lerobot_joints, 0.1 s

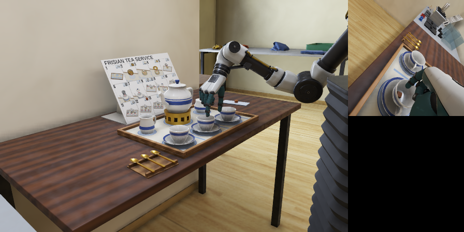R joints 26 14 98 46 -98 -47, 512 -217 85, 0 0 -100, 50 87 0, 43, tips 15 7 124, 15 86 126, 7 44 74, -10 40 66, -21 39 60. Torso joints 330. Base. Camera 425 850 396, 21 -93 -30, -98 -22 -2
{"j1.pos": 26.2, "j2.pos": 14.2, "j3.pos": 97.8, "j4.pos": 46.1, "j5.pos": -97.8, "j6.pos": -47.4, "grip.pos": 45, "thumb_x.pos": 14.6, "thumb_y.pos": 7.2, "thumb_z.pos": 124.4, "index_x.pos": 15.2, "index_y.pos": 86.5, "index_z.pos": 125.8, "middle_x.pos": 6.6, "middle_y.pos": 43.9, "middle_z.pos": 73.7, "ring_x.pos": -10.1, "ring_y.pos": 40.1, "ring_z.pos": 66.1, "little_x.pos": -21.2, "little_y.pos": 39.3, "little_z.pos": 59.8, "t1.pos": 330.0, "forward.pos": 0.0, "left.pos": 0.0, "turn_left.pos": 0.0}

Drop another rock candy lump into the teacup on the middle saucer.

{"j1.pos": 24.7, "j2.pos": 16.0, "j3.pos": 99.5, "j4.pos": 47.9, "j5.pos": -97.6, "j6.pos": -46.6, "grip.pos": 45, "thumb_x.pos": 14.7, "thumb_y.pos": 6.7, "thumb_z.pos": 124.4, "index_x.pos": 15.2, "index_y.pos": 86.8, "index_z.pos": 125.8, "middle_x.pos": 6.6, "middle_y.pos": 43.6, "middle_z.pos": 73.3, "ring_x.pos": -10.2, "ring_y.pos": 40.4, "ring_z.pos": 65.7, "little_x.pos": -21.7, "little_y.pos": 39.2, "little_z.pos": 59.3, "t1.pos": 330.0, "forward.pos": 0.0, "left.pos": -0.2, "turn_left.pos": 0.0}
